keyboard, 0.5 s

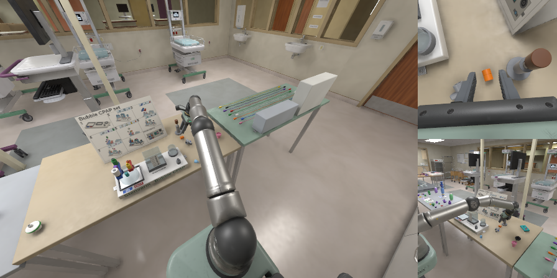R -188 630 745, -45 86 -23, -37 6 93, 39. Base. Camera 706, 0 69 72, 100 0 0

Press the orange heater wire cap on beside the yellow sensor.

> d5 f22 i3 q11 j1
